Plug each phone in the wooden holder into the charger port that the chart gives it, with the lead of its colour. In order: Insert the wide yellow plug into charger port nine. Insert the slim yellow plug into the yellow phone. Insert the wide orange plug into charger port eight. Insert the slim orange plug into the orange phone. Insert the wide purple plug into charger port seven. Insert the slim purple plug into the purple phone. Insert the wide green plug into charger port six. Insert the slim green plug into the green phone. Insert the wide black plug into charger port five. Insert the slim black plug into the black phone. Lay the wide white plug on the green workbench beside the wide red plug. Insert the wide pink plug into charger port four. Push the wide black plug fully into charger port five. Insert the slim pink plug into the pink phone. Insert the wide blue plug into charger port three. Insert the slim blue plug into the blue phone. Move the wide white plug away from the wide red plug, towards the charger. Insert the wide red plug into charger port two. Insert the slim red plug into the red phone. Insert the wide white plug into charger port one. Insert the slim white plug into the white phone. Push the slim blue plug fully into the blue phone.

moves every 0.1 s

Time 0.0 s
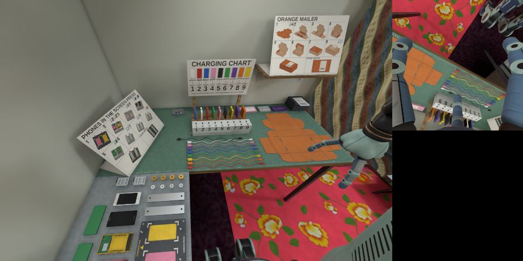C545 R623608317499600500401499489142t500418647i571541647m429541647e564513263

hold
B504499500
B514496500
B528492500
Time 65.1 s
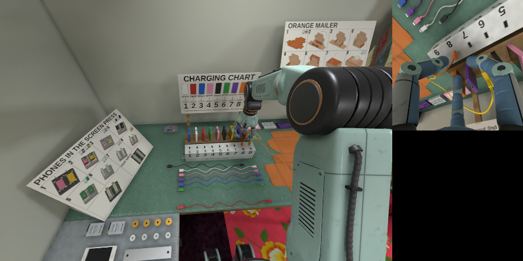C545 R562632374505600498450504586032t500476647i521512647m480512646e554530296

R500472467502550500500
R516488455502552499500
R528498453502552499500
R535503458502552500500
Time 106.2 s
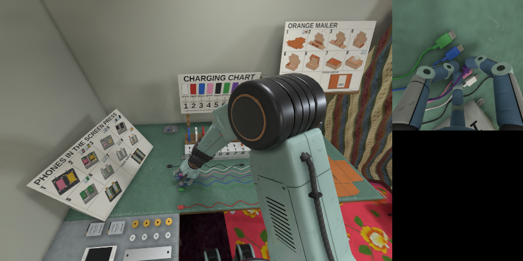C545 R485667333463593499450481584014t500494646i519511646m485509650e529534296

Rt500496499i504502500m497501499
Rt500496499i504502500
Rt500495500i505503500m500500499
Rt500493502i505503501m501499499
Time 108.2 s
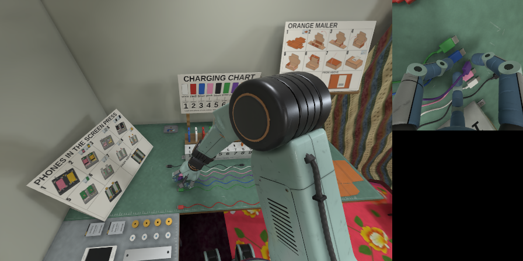C545 R485667330463593499450481584029t500483647i529517646m485508647e530532294

hold
hold
hold
hold
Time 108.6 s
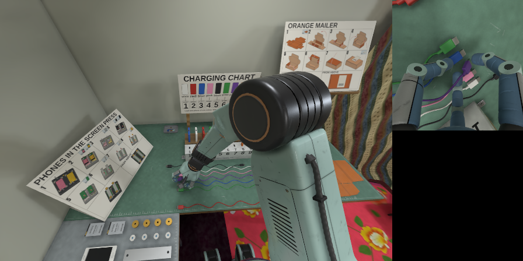C545 R485667330463593499450481584029t500483647i529517646m485508647e530532294

hold
R500500500500500499500
R498499499500500492500
R497499499501500484500
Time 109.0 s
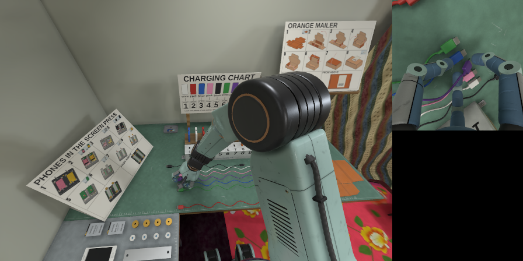C545 R485667329467594498449484584029t500483647i529517646m485508647e528532294

R496500499503500480500
R496501500505501480500
R497501500510502484500
R499501500515501489500
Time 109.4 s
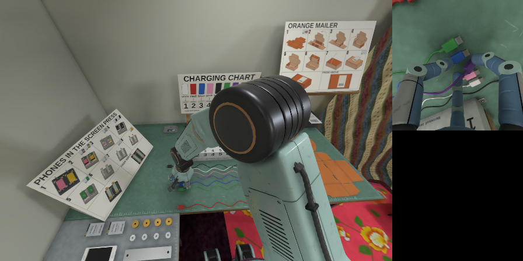C545 R485667329494600506446491584029t500483647i529517646m485508647e521532290

R499501500516501494500
R500502500516501498500
R500502501514500500500
R499501502511500501500
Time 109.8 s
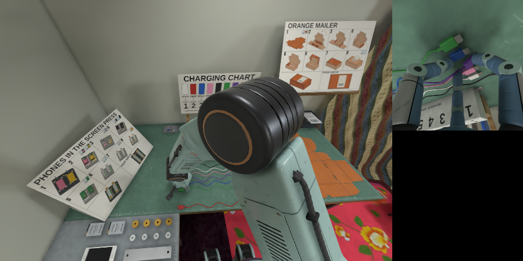C545 R485668330499596529446475580029t500483647i529517646m485508647e517531286

R499501505507500501500
R499500507
hold
R500500502
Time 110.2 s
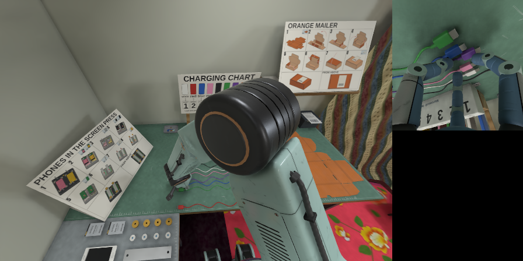C545 R484668333499594535446470579029t500483646i529517646m485508647e517532287

hold
hold
R501499501495501498500
R502499502489501496500
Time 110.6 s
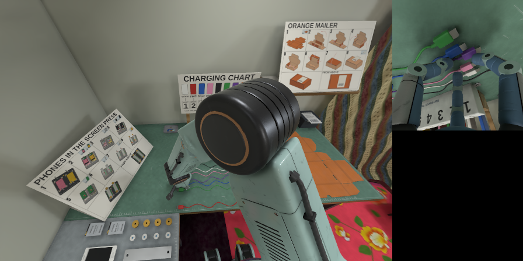C545 R485668333500595532446473580029t500483646i529517646m485508647e517532287

R501499503486501495500
R501499502485501495500
R501499501484500495500
R501499501484500495500
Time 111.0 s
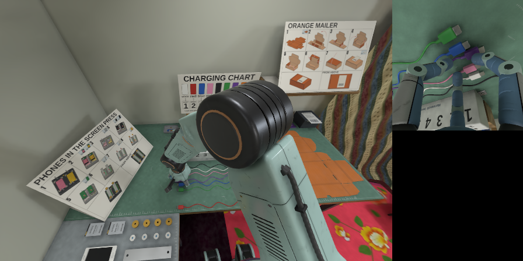C545 R485667333507599511446495584029t500483646i529517646m485508647e517535291

R501501500488501496500
R500503500
R500504500499500500500
R500502500
